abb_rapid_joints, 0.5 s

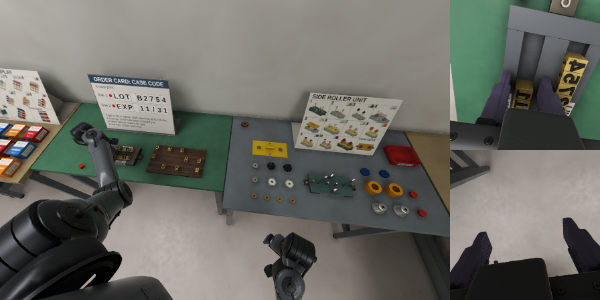R joints -1 10 -36 114 24 -109 13, 350 -100 922, 0 0 -100, 0 -100 0, 94. L joints 6 27 73 67 29 -95 21, 134 778 895, 0 0 -100, 82 58 0, 37. Torso joints 548. Base. Head 42 59. Camera 211 46 1666, 39 35 -85, 67 -74 0
T_ROB_R: MoveAbsJ [-1.5,10.3,-35.8,114.2,24.2,-108.5,13.3], vmax, fine, tool0;
T_ROB_R: g_MoveTo 94.0;
T_ROB_L: MoveAbsJ [5.7,27.3,72.8,66.9,29.4,-95.2,21.1], vmax, fine, tool0;
T_ROB_L: g_MoveTo 36.9;
Set_torso [547.9];
Set_base [0.0,0.0,0.0];
Set_head [42.0,58.5];

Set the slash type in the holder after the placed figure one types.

T_ROB_R: MoveAbsJ [-1.5,10.4,-35.8,114.3,24.2,-108.5,13.3], vmax, fine, tool0;
T_ROB_L: MoveAbsJ [3.1,24.1,68.6,76.0,32.1,-101.2,23.1], vmax, fine, tool0;
Set_base [-0.1,-0.1,0.0];
Set_head [41.9,58.5];
